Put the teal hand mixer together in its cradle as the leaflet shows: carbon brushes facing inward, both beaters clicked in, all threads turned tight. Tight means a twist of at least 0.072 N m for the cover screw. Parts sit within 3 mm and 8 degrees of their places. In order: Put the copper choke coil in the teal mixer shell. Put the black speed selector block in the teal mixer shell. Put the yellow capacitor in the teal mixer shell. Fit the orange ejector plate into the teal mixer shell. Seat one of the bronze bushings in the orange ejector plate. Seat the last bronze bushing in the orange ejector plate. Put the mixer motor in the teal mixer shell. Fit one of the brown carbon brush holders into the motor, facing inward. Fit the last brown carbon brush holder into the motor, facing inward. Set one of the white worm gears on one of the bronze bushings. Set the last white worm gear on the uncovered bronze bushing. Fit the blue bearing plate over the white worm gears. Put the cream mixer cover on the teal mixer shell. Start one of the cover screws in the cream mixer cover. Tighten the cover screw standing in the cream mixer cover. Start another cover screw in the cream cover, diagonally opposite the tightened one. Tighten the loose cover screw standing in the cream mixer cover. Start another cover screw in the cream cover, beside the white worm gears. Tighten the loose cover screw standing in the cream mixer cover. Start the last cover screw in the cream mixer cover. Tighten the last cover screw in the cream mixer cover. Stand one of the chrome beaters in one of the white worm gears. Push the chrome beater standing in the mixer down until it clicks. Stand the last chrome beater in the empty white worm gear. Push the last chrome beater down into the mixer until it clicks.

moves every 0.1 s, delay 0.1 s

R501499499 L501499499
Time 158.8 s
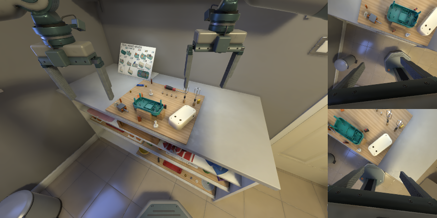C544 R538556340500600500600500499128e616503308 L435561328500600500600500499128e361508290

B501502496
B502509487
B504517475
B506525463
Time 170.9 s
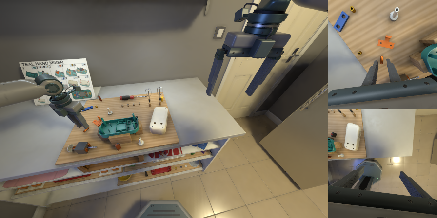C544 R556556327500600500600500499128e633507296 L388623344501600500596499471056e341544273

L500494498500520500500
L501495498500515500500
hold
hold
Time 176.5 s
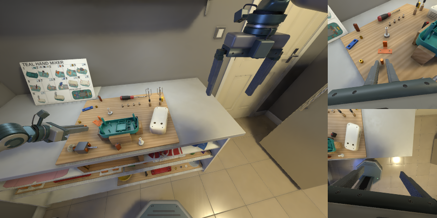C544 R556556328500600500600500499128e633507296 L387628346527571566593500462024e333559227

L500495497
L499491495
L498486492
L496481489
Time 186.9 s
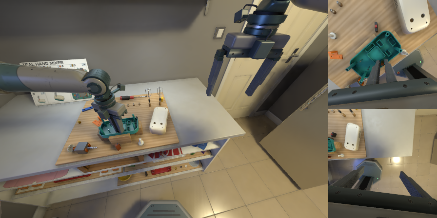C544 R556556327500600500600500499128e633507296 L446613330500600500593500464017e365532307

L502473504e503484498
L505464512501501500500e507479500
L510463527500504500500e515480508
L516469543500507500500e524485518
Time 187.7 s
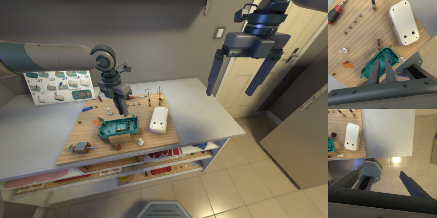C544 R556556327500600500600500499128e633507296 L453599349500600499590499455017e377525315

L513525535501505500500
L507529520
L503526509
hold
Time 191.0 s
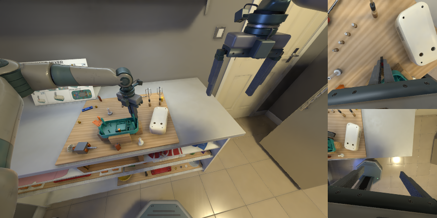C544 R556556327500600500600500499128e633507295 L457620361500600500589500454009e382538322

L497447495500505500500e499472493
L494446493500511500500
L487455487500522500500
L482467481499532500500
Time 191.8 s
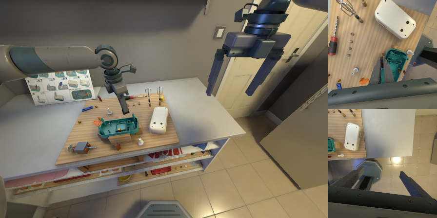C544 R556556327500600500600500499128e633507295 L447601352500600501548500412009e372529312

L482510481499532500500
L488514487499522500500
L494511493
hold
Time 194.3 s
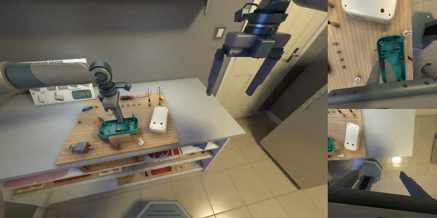C544 R556556327500600500600500499128e633507295 L442612347500600500519500402016e366537309

L500484499
L504474503500498500500
L511466511500494500500e514479508
L520465522500488500500
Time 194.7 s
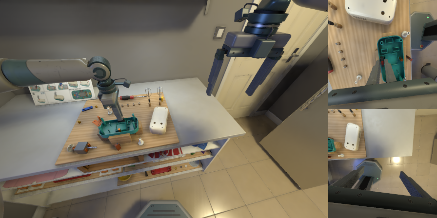C544 R556556327500600500600500499128e633507296 L443606348500600500521500402016e368533309

L530468533500482500500
L537474541500478500500
L541478546500475500500
L542480547500474500512
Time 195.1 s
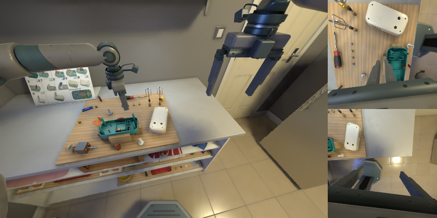C544 R556556327500600500600500499128e633507295 L454597360500600500542500409016e380528318

L542482548501474500500e555489530
L542484548501474500500e557490528
L542486548501475500500e559492526
L542488548501475500500e561495524
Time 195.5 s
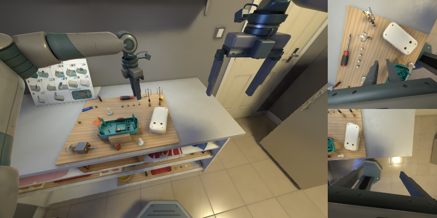C544 R556556327500600500600500499128e633507295 L469592378500600499569500427028e397524327

L542490548501474500500e564499522
L542492548501474500500e567502520
L541494548501474500500e571505518
L541497547502475500500
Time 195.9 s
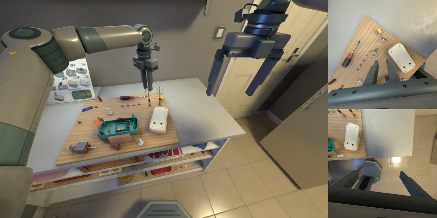C544 R556556327500600500600500499128e633507295 L481589391500600499585499447028e418523333

L540500546502475500500
L537506543502477500500
L532516538502479500500
L528526533502482500500
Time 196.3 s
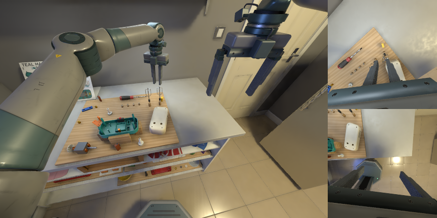C544 R556556327500600500600500499128e632507295 L494592407500600499596500473028e443528337

L519540522501487500500
L510553512
L502559504
L499557501e501531503
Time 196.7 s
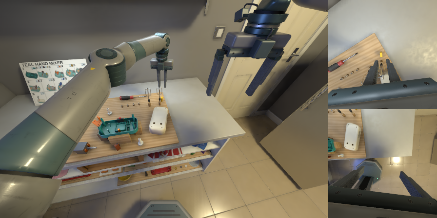C544 R556556327500600500600500499128e632507295 L498608412500600499598500481028e455540338

L498549499
L499540498
L499526498
L499514498
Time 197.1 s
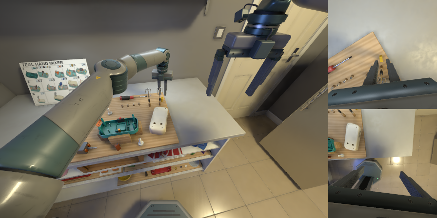C544 R556556327500600500600500499128e632507295 L498621412500600500598500482028e454547339

hold
L498501498
hold
hold
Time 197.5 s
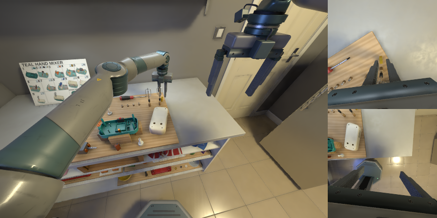C544 R556556327500600500600500499128e632507295 L498621412500600500598500481028e454547339

hold
hold
L499499497
L498499496
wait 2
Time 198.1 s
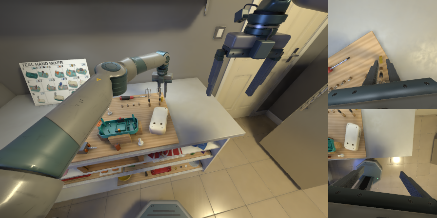C544 R556556327500600500600500499128e632507295 L498622411500600500598500481028e453547339

hold
hold
L497503500
L496508501500501500500
L496512501
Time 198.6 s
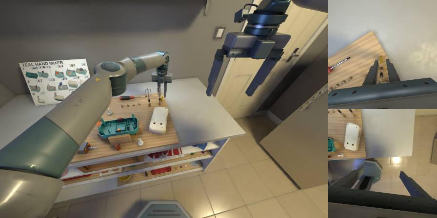C544 R556556327500600500600500499128e632507295 L497623412500600500598500481028e453548339

L498513500
L499511499
L499508498
hold
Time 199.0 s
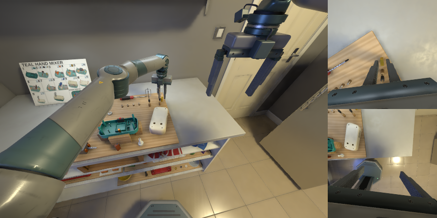C544 R556556327500600500600500499128e632507295 L497627412500600500598500481028e454551339

hold
hold
L498499498501500500472
hold
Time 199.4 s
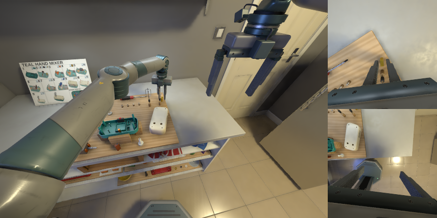C544 R556556327500600500600500499128e632507295 L497627412500600500598500481011e454551339

hold
L499499498
hold
hold
L499489498
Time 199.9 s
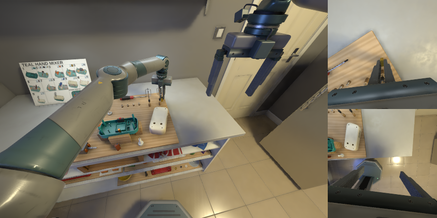C544 R556556327500600500600500499128e632507295 L497627412500600500598500481011e453551339

L499477498
L498461498
L498448498
L498437498
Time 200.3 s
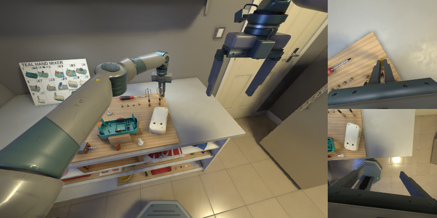C544 R556556327500600500600500499128e633507295 L497615412500600501598500481011e453546339

L498430497e518466494
L497427494499499500500e517464491
L496428490
L492443482500498500500
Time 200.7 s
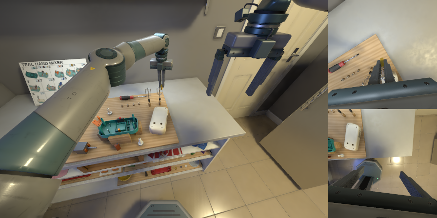C544 R556556327500600500600500499128e632507295 L497592411500600500598500481011e455533337

L487462474500496500500
L483476468500495500500
R498499499 L481483463499495499500e446478495
L477488454499493499500e440478492
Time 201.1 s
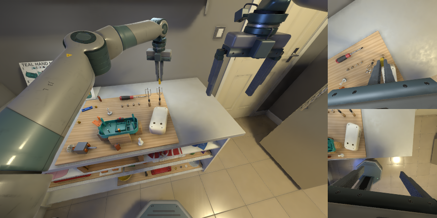C544 R556556327500600500600500499128e633507295 L493585404500600501599501486011e440524336

L473492444499492499500
L469496436499490500500
L466500431498490500500
L465504430498489499500e435489479
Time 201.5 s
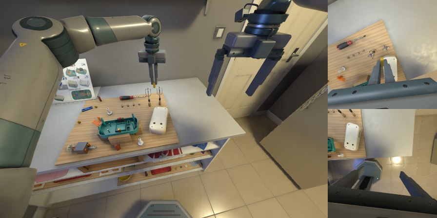C544 R556556327500600500600500499128e633507295 L483583383500600502600501497011e418517331

L465507429498489499500
L465509429498489499500
L465511429499490500500
L466514430499490500500e450498475
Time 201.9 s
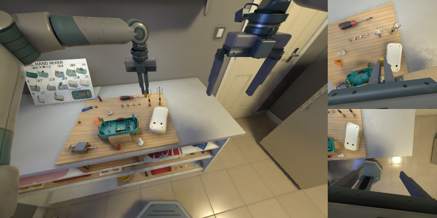C544 R556556327500600500600500499128e633507295 L472586362500600502600500508011e398514323

L467518433499490500500e454500475
L471525440498491500500
L476533451498492500500
L485539468
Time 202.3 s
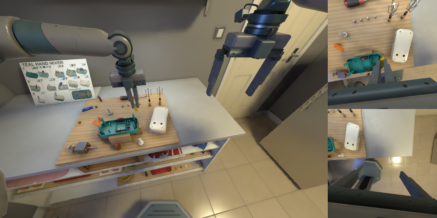C544 R556556327500600500600500499128e633507296 L463594344500600501598500518011e384515316

L492541483
L497537492
L499529496
L500518498
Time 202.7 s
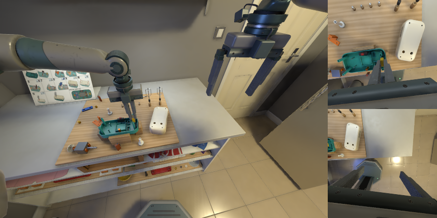C544 R556556327500600500600500499128e633507295 L462606341500600500598500519011e382521317

hold
hold
hold
hold
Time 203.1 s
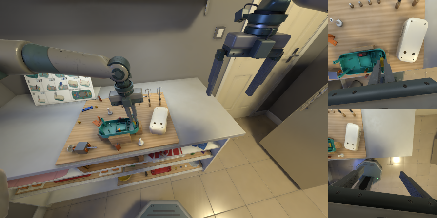C544 R556556327500600500600500499128e633507295 L462607341500600500598500519011e382522318

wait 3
L500500500
hold
hold
L500499499
hold
hold
L500502499
L500506498e500501501
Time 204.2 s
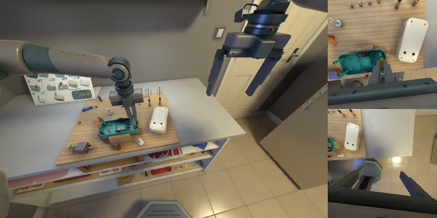C544 R556556327500600500600500499128e633507295 L462607342500600500598500519011e382523318

L500508498
L500508499
L500507499
L500508499
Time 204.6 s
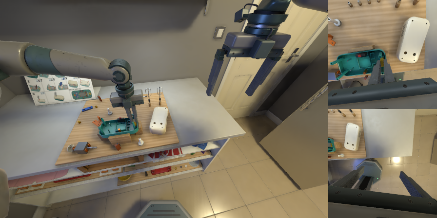C544 R556556327500600500600500499128e633507295 L462610341500600500598500519011e383523318

L500507499
L499506499
L499504499
hold
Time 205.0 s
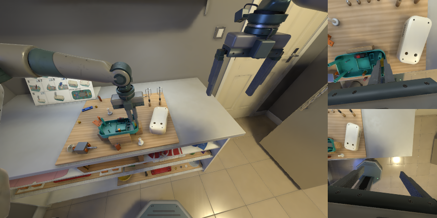C544 R556556327500600500600500499128e633507295 L462612341500600500598500519011e383525319

hold
L500500499500500500510
L500500499500500500507
hold
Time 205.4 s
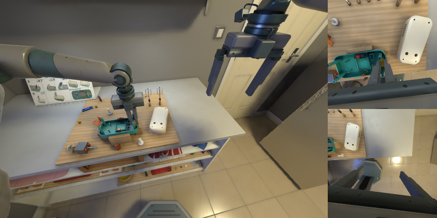C544 R556556327500600500600500499128e633507295 L462613341500600500598500519018e383525319

hold
L500498498
L500490498
L499480499
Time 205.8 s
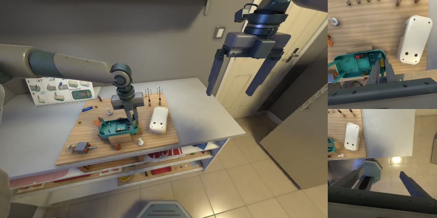C544 R556556327500600500600500499128e633507295 L462612341500600500598500519018e383524319

L499467499
L497459500500502500500
L490464502500511500500
L481477505500521500500e486496488
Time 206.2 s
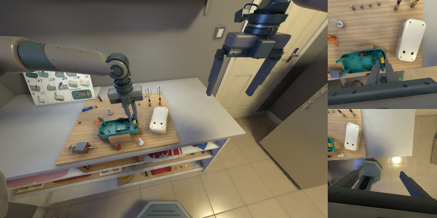C544 R556556327500600500600500499128e633507295 L460600342500600500599500513018e381520316

L470490509500533500500e478506486
L461499513500542500505e474514485
L455505515500548500500e470520483
L452509516500552500500e470523482
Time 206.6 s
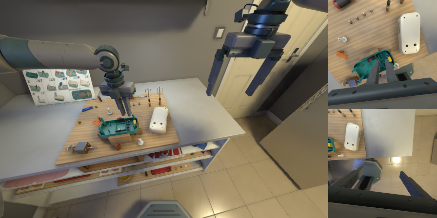C544 R556556327500600500600500499128e633507295 L451600346501600500597499475023e373523311

L450511516500555501500e470524481
L449513516501556501500e473523481
L449514517501556501500e475522481
L449515517501556500500e477521481
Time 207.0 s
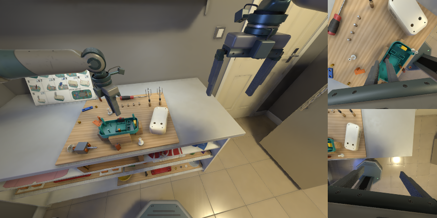C544 R556556327500600500600500499128e633507295 L433604352500600500559500420023e364530304

L449516517501556500500e479521482
L449517517501556501500e481519483
L449519516501557501500e484519485
L450521516501556501500e486517486
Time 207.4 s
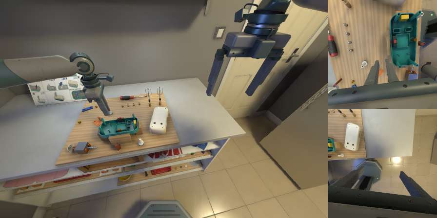C544 R556556327500600500600500499128e633507295 L419609357501600500509500400023e357536298

L452522515500553501500
L457522514501548501500
L465521511501539500500
L474520509501529500500
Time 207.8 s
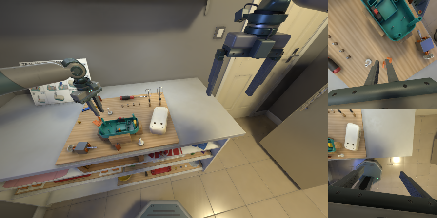C544 R557556327500600500600500499128e633507295 L403617362501600500453500412023e353541294

L484514505501518500500
hold
hold
L500500499500501501500
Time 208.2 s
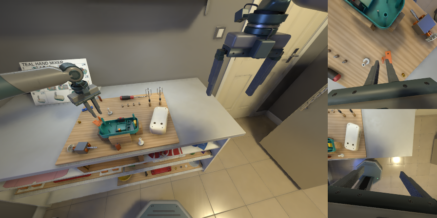C544 R557556327500600500600500499128e633507295 L400620364501600500443501418023e352544293

hold
hold
L500504499500498500500
L499510498500497500500
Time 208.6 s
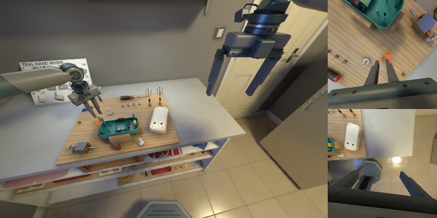C544 R557556327500600500600500499128e633507295 L400621364500600500444500417023e352544294

L499514498
L500514499
L500512499
L501509499
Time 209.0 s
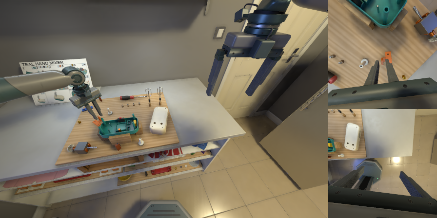C544 R557556327500600500600500499128e633507295 L400626363500600500445500416023e352546294

hold
L501502499
hold
L500499499501500500477
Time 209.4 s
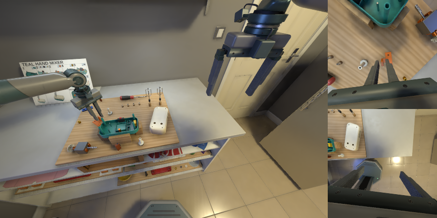C544 R557556327500600500600500499128e633507295 L400627363500600500445500416023e352546294

L500499499
L500499499
L501499499500500500500
hold
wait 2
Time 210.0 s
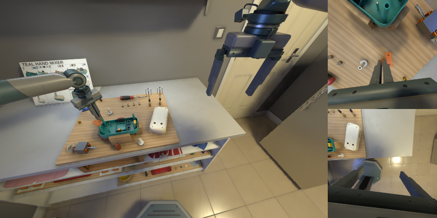C544 R557556327500600500600500499128e633507295 L400627363500600500445500416006e352547294

hold
hold
L501498499
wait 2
L501489499
L501479499500499500500e501489500
L502465497500495500500
L504456494500489500500
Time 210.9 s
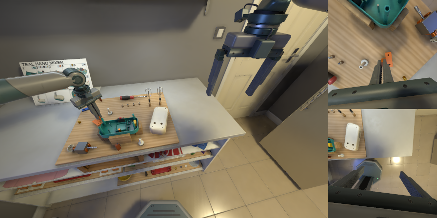C544 R557556327500600500600500499128e633507295 L400623363500600500446500416006e352544293

L508450489500479500500
L512448485499468500500
L515452480499458500500e501478496
L518457478499451500500e502479497
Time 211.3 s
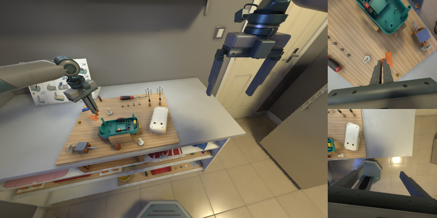C544 R557556327500600500600500499128e633507295 L403608360500600501468501405006e352538291

L519464476499447500500e501481496
L520470475499445500500e501483496
L520476475499445500500
L520480475499444500500
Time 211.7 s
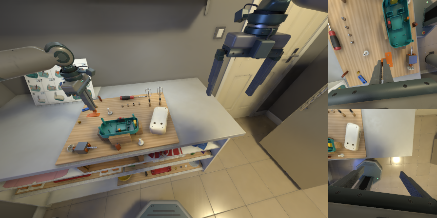C544 R557556327500600500600500499128e633507296 L409597353500600501525501403006e351532289

L520484475499444500500
L520487475500444500500e502488498
L520491474500444500500e502488498
L520493474500444499500e502489498
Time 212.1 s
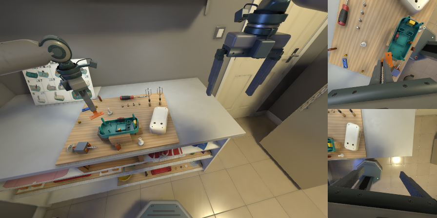C544 R557556327500600500600500499128e633507296 L416592345499600501581501442006e352528288

L520497475500445499500e502491499
L519500476499448499500e502492500
L516504479499454499500
L514509483499462499500
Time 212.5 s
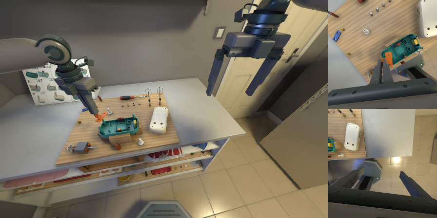C544 R556556327500600500600500499128e633507296 L421591338500600501599500489006e352525288

L509518488500474500500
L505527492500485500500
L503528496
L501525498
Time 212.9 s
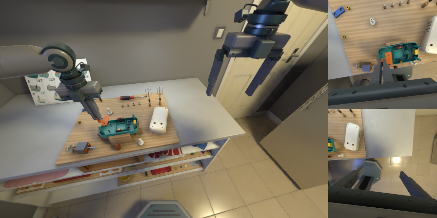C544 R556556327500600500600500499128e633507296 L424598335500600500598500518006e352528289

L501516499
hold
hold
hold
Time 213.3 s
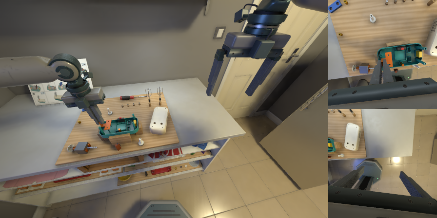C544 R557556327500600500600500499128e633507296 L424603334500600500598500519006e352530289

hold
L500503499
L500506499
L500509499
